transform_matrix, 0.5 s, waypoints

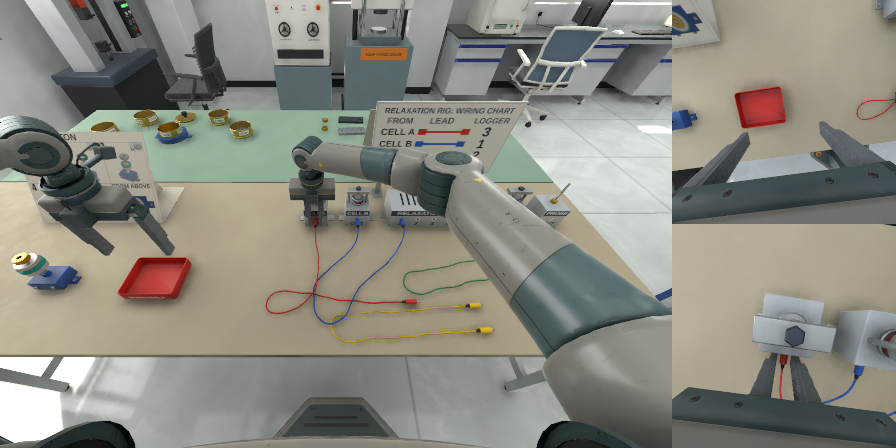R 685 70 869, 1 0 -100, 1 -100 0, 24. L 464 450 1026, 0 0 -100, 0 -100 0, 128. Base. Head 0 49. Camera 135 3 1489, 66 0 -75, 0 -100 0
right matrix: 1.000 0.007 0.006 0.685 0.007 -1.000 0.002 0.070 0.006 -0.002 -1.000 0.869; gripper: 0.024
left matrix: 1.000 0.001 -0.001 0.464 0.001 -1.000 -0.002 0.450 -0.001 0.002 -1.000 1.026; gripper: 0.128
base: 0.000 0.000 0.000
head: 0.000 0.850

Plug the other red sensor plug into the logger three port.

right matrix: 1.000 0.002 0.000 0.675 0.002 -1.000 0.001 0.069 0.000 -0.001 -1.000 0.876; gripper: 0.032
left matrix: 1.000 0.001 -0.001 0.464 0.001 -1.000 -0.003 0.449 -0.001 0.003 -1.000 1.027
